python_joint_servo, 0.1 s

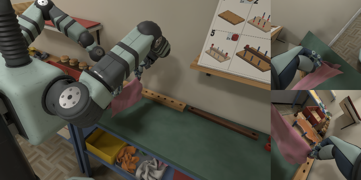R joints 120 10 13 72 -32 -46 -68, 565 -86 174, 0 0 -100, 0 100 0, 0, tips 13 33 106, 18 42 106, 4 40 106, -11 39 102. L joints 121 12 60 115 20 -9 -71, 362 -87 177, -1 0 -100, 0 100 0, 0, tips 14 -35 102, 23 -42 104, 4 -39 106, -11 -38 102. Torso joints 723. Base. Camera -161 -537 694, 69 44 -58, 55 -84 2
right.servo_j([2.103, 0.168, 0.219, 1.255, -0.551, -0.795, -1.189])
right.gripper.move(0.000)
right.move_thumb(0.013, 0.033, 0.106)
right.move_index(0.018, 0.042, 0.106)
right.move_middle(0.004, 0.040, 0.106)
right.move_ring(-0.011, 0.039, 0.102)
left.servo_j([2.112, 0.216, 1.047, 2.007, 0.352, -0.156, -1.238])
left.gripper.move(0.000)
left.move_thumb(0.014, -0.035, 0.102)
left.move_index(0.023, -0.042, 0.104)
left.move_middle(0.004, -0.039, 0.106)
left.move_ring(-0.011, -0.038, 0.102)
torso.move(0.723)
base.move(0.000, 0.000, 0.000)

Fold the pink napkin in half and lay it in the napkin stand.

right.servo_j([2.105, 0.157, 0.238, 1.231, -0.545, -0.812, -1.167])
right.move_thumb(0.016, 0.063, 0.091)
right.move_index(0.016, 0.025, 0.098)
right.move_middle(0.004, 0.031, 0.101)
left.servo_j([2.131, 0.239, 1.047, 2.014, 0.354, -0.180, -1.240])
left.move_thumb(0.016, -0.052, 0.094)
left.move_index(0.017, -0.032, 0.099)
left.move_middle(0.004, -0.031, 0.101)
left.move_ring(-0.011, -0.039, 0.102)
